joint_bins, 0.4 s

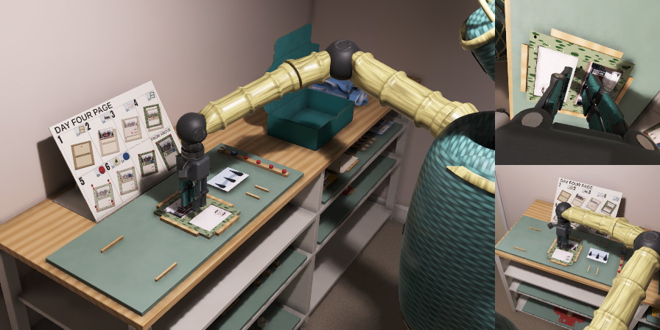R joints 101 20 69 88 102 74 -25, 801 30 74, 0 0 -100, 100 -2 0, 30. Torso joints 596. Camera -69 1143 1044, 45 -73 -52, -84 -54 3

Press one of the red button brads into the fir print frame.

135 157 123 154 124 126 124 61 128
